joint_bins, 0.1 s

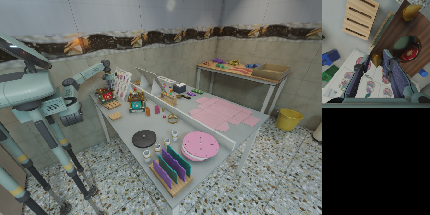R joints -84 104 77 73 79 106 156, 631 422 150, 0 -1 -100, -53 85 0, 33. Torso joints 574. Base. Camera 265 -942 663, 51 70 -51, 79 -61 -4

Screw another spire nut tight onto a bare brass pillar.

127 131 133 128 124 124 88 71 128 128 128 128
